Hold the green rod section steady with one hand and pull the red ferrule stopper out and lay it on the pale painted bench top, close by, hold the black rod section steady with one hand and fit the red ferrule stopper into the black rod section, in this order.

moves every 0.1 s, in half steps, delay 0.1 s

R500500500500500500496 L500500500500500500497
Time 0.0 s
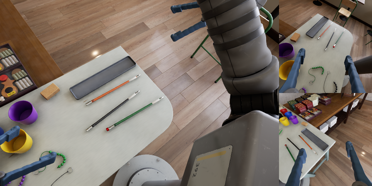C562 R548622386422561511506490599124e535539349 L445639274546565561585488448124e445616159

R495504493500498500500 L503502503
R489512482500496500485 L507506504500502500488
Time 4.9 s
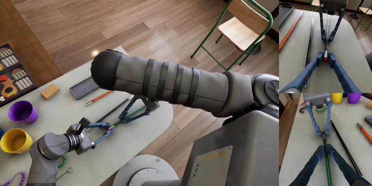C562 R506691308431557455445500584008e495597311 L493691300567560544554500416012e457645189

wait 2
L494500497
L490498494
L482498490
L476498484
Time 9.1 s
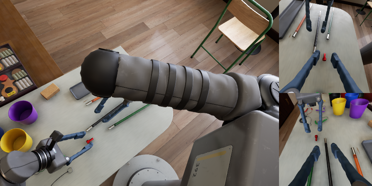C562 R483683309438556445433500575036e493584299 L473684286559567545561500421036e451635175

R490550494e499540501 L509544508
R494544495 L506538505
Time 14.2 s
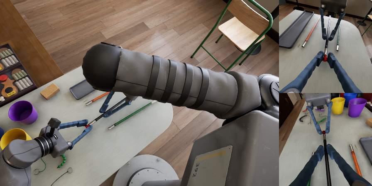C562 R486682311438557445434500575008e493582302 L473682301562557554566500425012e454641185

R487500488 L525500517
hold
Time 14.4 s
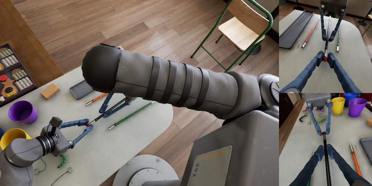C562 R485681311438557446434500575008e493582302 L474682301562557554566500425012e454641185

hold
R491502492 L515498508
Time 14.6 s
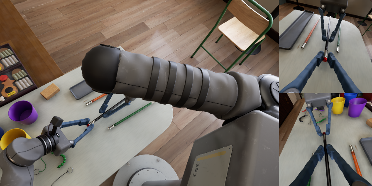C562 R486681311438557446434500575008e493582302 L474682302562557554566500425012e454641185

R494502495 L509498502
R497502497 L504498498
R500502500 L500500494
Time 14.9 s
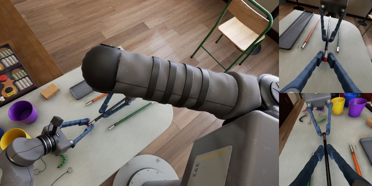C562 R486681311438556445434500575008e493582303 L474682302562557554566500425012e454641185

R501500501
L498500496
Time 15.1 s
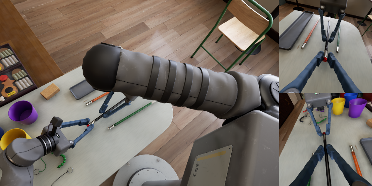C562 R486682311438556445433500575008e493583303 L474682301562556554566500425012e454641185

R500500503500500500500
hold
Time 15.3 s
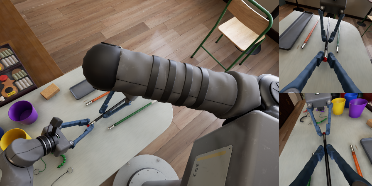C562 R486682311438556445433500575008e493583303 L474682301563556554566500425012e454641185

hold
hold
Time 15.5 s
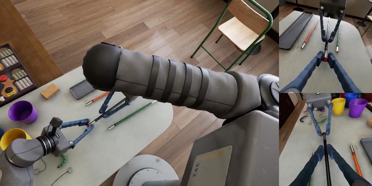C562 R486682311438555444433500574008e493583303 L474682301563556554566500425012e454641185

L497500497500500500524
hold
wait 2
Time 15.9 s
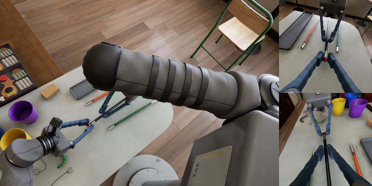C562 R486682311438555444433500574008e493583303 L474682301563556555566500425012e454641185

hold
hold
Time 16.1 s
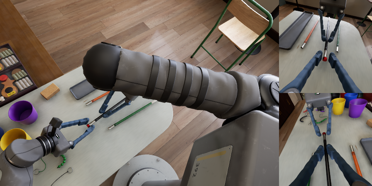C562 R486682311438556445433500575008e493583303 L474682301563556555566500425036e454641185

R497506497 L499494499
R493516493 L497484497
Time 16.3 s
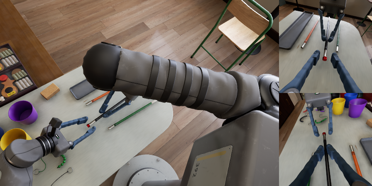C562 R486682311438556445433500575008e493583303 L474682301563556555566500425036e454641184

R486530485 L494462492500500500505
R481540483 L492438482
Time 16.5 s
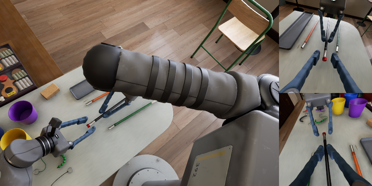C562 R485683311438556445433500575008e493585302 L474681301562556555566500425036e454640184

R482542481 L490418469500500500518
R485536487 L490406457
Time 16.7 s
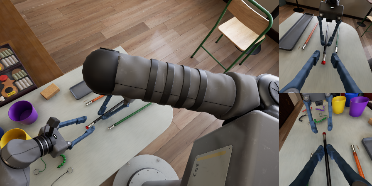C562 R483686309438555444433500574008e493588300 L473675299562556555566500425038e452638182

R493524493 L493402448500502500521
R497514497 L494404447
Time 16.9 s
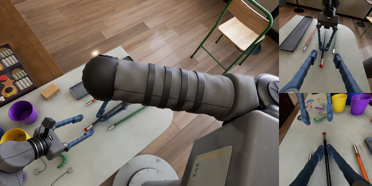C562 R482689308438555444433500574008e492590299 L472668296562556555566500425060e450634178

L497416452501502499504
L498438463
